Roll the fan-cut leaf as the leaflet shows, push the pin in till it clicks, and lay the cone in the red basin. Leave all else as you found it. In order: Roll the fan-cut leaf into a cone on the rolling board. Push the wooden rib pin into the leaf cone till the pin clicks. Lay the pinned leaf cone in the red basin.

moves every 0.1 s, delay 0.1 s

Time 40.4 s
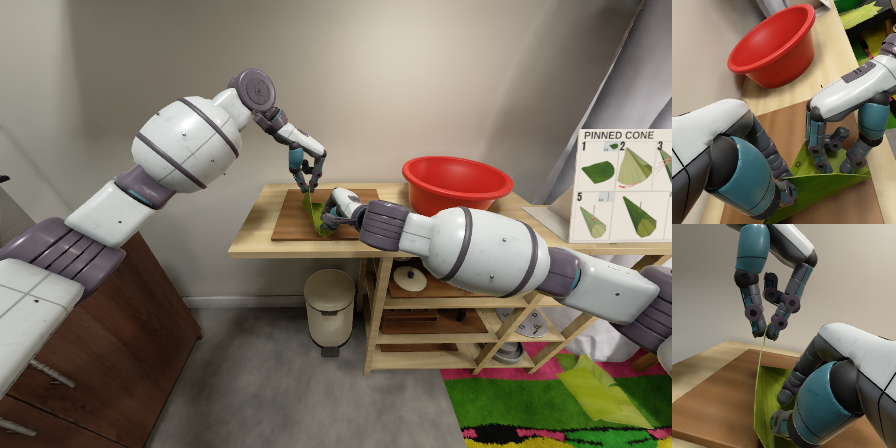C535 R491587383452579538503458591000t522543653i524574655m508554593e625571298 L480564395495600498409495460000t522452653i525434655m509445583e392560313 E500536

R501502500500501500500 L499500500
R504500501500504501500 L496499499502497494500
R506499503499508502500 L492498498505494488500
R507497504498511503500 L489498496506492484500t501496499m500500501e471523476
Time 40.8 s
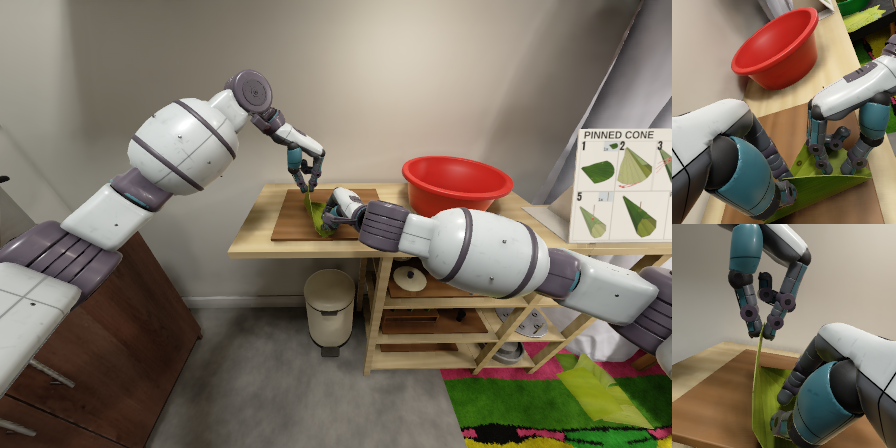C535 R492587383452578540507458591002t521542653i524574655m508554593e625572298 L479564394500600500410500457000t522452653i525434655m509445583e390561312 E500536

R507496504498512503500 L488498495506492483500t501495499i501505498
R507495503499511502500e493501505 L488499495507493483500t501494499i501506498m500500499
R505496502499509502500t501502500 L487502494507494484500t501492498i501507498m500500497
R499496500t502503499 L485506493507497484500i501508497
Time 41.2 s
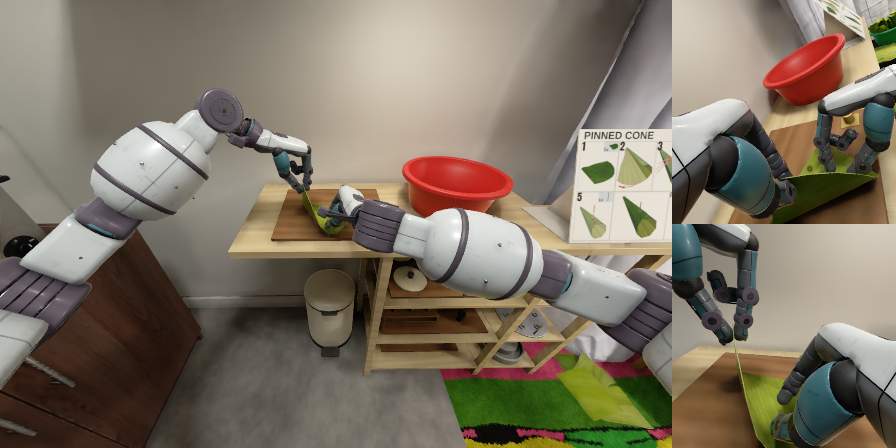C535 R496585384455578545522461590005t519539654i524574655m508554593e623574299 L476563393522597510417524449000t522451653i525434655m509445583e379571302 E500536

R494497498t502504499 L483510491508500484500t501492497i501509497m500499497
R491497496500501499500 L482514491509502485500
R491499496 L484516492508502487500
R490502495 L493513495505504497500
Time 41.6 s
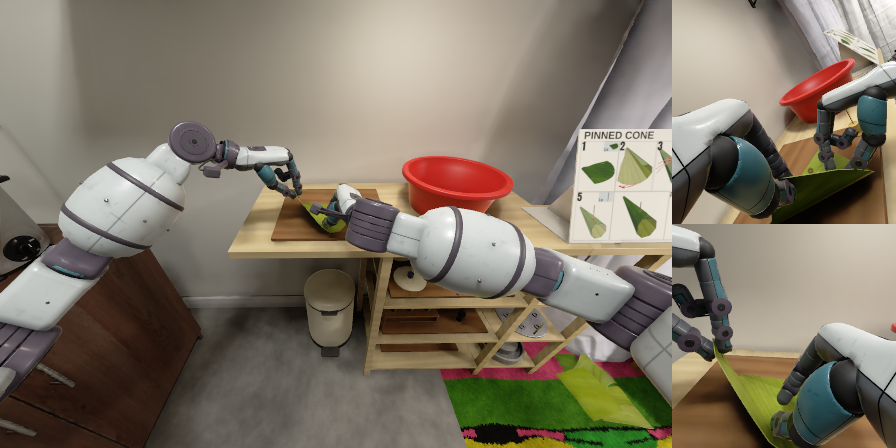C535 R493584383456578545525462589001t521542653i524574655m508554593e620574301 L470567390541589521424546453000t522451653i525434655m509444579e371584289 E500536

R491505495 L503507498503506509500
R492507496 L511502499502507517500
R495509497e496503501 L513503499502506519500i501508497m500500499
R496508497 L514502500500504519500i502509497
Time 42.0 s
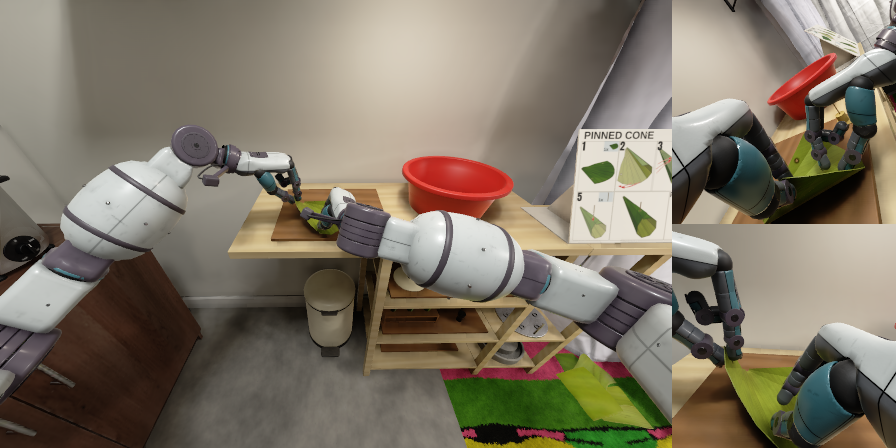C535 R490586382457578546525462589001t521543653i524574655m508554593e616576302 L471570389532592522416538462000t522451653i525434655m509444579e370584288 E500536

R498505498 L515499502498502519500
Rt500499501 L516496504496502519500
L516496504495502518500t502492498
L511497503496501512500
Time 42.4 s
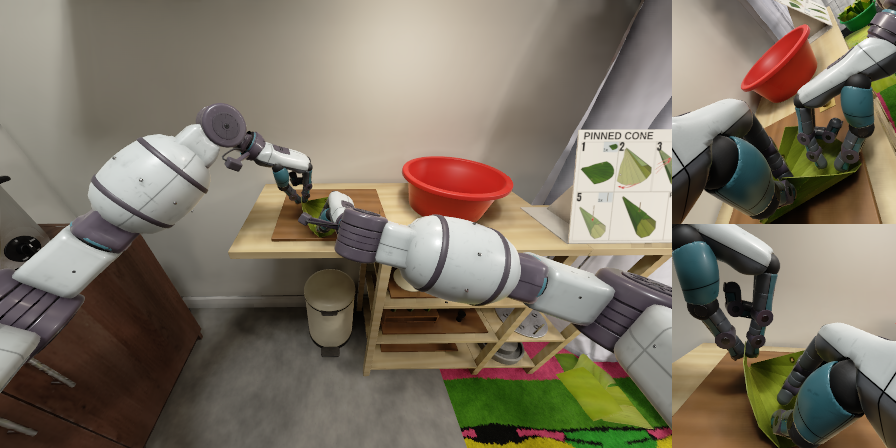C535 R489588381457578546525462589000t522545653i524574655m508554593e616577302 L476570390507598519408514464000t522451653i526435655m509444578e377574299 E500536

Rt499497501 L505499501498500506500
R499502501 Lt502493498i500507497
Lt502494498i500506498
Rt498496500 Lt502497499i500503499m500500501
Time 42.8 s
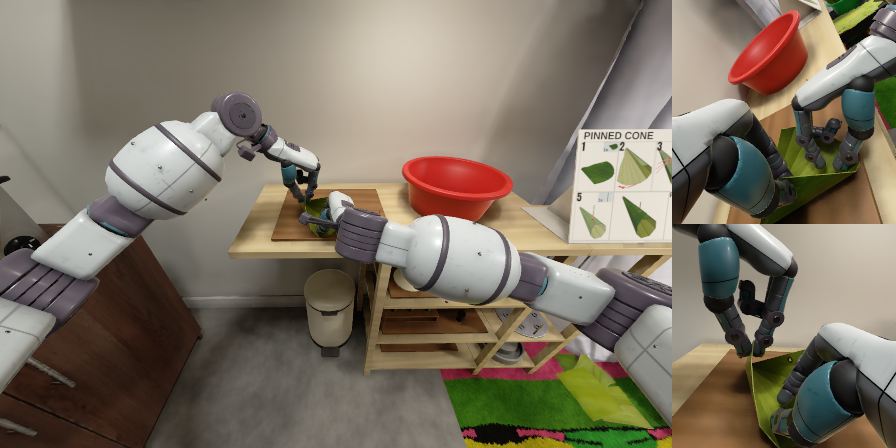C535 R489587381457578546525462589000t522544653i524574655m508554593e616577302 L477570390499599516407505464000t522451653i525434655m509444578e382569305 E500536

Lm500501503
Lm500501504
Rt497496501
L498500500501500498500
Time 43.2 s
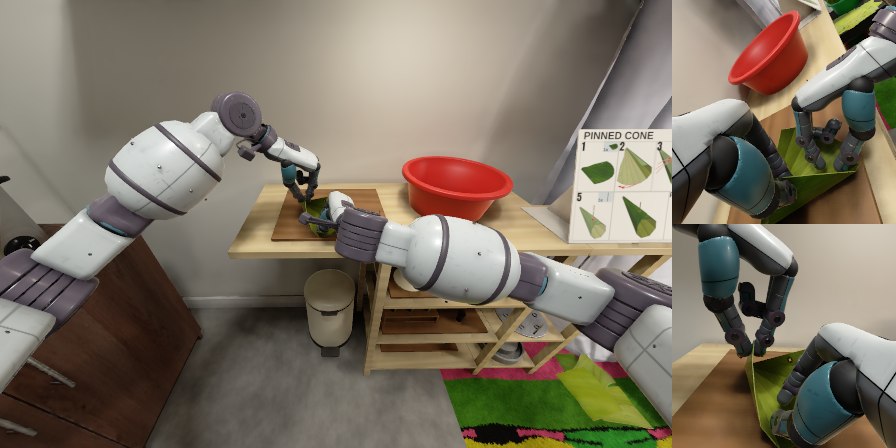C535 R489587381457578546525462589000t522544653i524574655m508554593e616577302 L477570390499599516407505464000t522451653i525434655m509445581e382569305 E500536

L490503497503503493500
Rt497496501 L481506494506505487500t501497499m500500501e474520473
L475508493507506484500t501496499i501505498
R499502500500501500500 L476508493508506484500t501495499i501506498
